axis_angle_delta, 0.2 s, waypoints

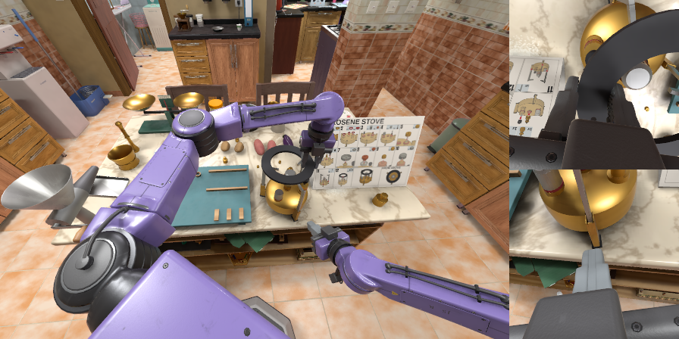R 441 11 103, 53 63 -57, 77 -64 0, 0. L 587 100 232, 0 0 -100, -43 90 0, 34. Base. Head 31 49. Camera 118 39 698, 56 34 -75, 51 -86 0

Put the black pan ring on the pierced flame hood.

right position: -0.1 0.0 0.0
left position: 0.4 -1.8 -0.9; rotation: 0.96 -0.21 0.20 0.3; gripper: 2.2
base: 0.0 0.0 0.0
head: -0.1 0.0
